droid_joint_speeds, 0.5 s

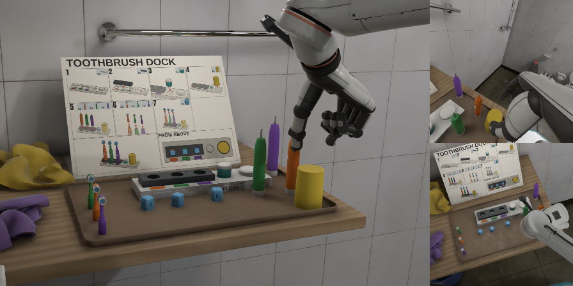R joints -13 -23 123 -71 94 97, 456 -73 945, 35 -4 -94, -11 -99 1, 41, tips 22 23 176, 21 110 178, 9 61 105, -14 57 94, -30 56 85. Torso joints 288. Camera -197 671 1190, 77 -58 -26, -60 -80 3

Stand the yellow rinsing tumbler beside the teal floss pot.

[-0.01, 0.00, 0.16, 0.03, -0.14, 0.17, 0.70, 0.000, 0.000, 0.000, 0.000, 0.000, 0.000, 0.000, 0.000, 0.000, 0.000, 0.000, 0.000, 0.000, 0.000, 0.000, 0.000]
